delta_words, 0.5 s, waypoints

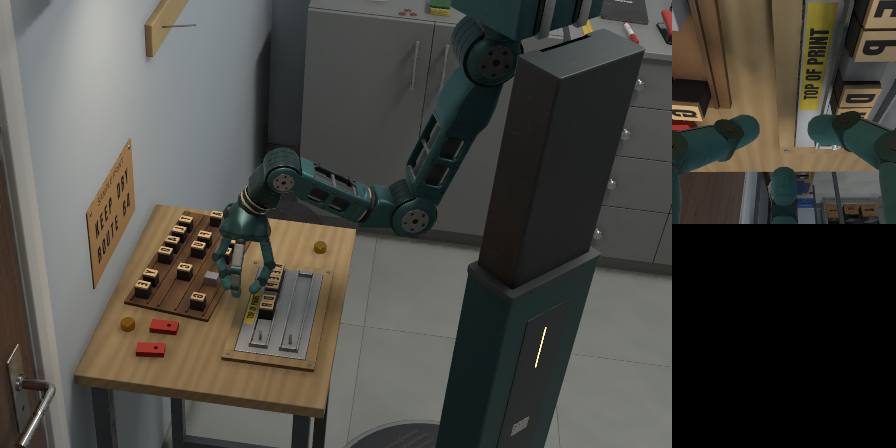R -101 1167 1409, -6 90 -44, 80 -22 -56, 39, tips 0 -28 152, 24 14 152, -24 14 153. Base. Camera 1239, 4 58 81, 100 -7 0

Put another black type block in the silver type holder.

R left 180 down 6 away 63 cw 6 open 1t500500500i499500500m500500499 B500500500
